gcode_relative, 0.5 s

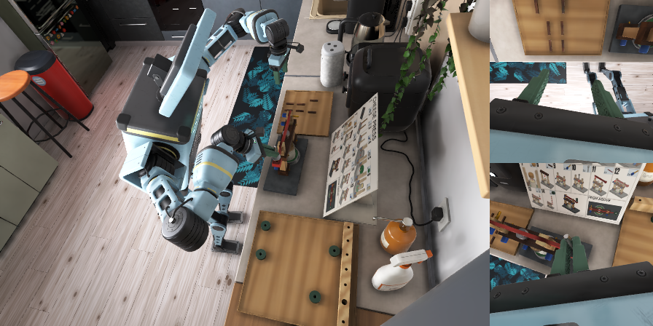R 449 -145 1158, 67 25 -70, 35 -94 0, 6. L 452 267 1155, 0 0 -100, -33 -94 0, 70. Base. Camera 570 -783 2028, -21 55 -81, 98 12 -17

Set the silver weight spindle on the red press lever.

T1 G91 G1 X-0.7 Y2.9 Z-11.7 A-0.5 B0.5 C0.0 S0.0
